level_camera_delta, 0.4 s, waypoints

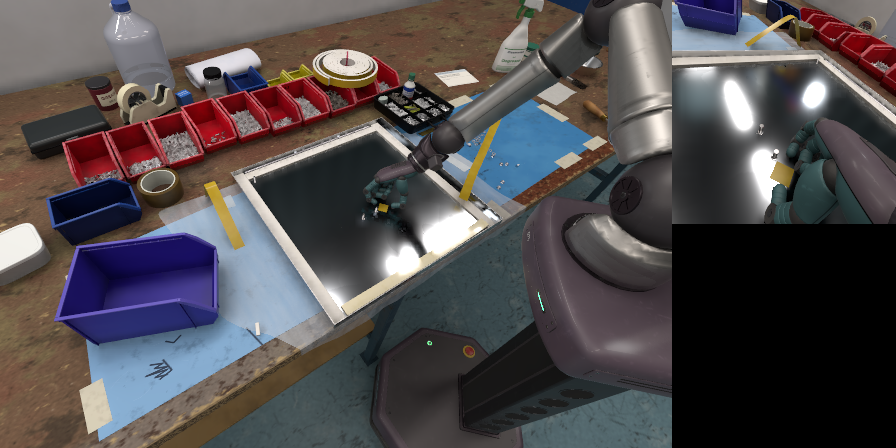R 167 675 599, -8 93 -37, -98 0 22, 22, tips 17 21 106, 17 72 108, 6 44 75, -10 40 66, -21 39 60. Camera 680, 5 78 62, 100 -6 0

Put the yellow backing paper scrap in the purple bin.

R499510501500500500499t500502500i500498500m500500500r500500500l500500500
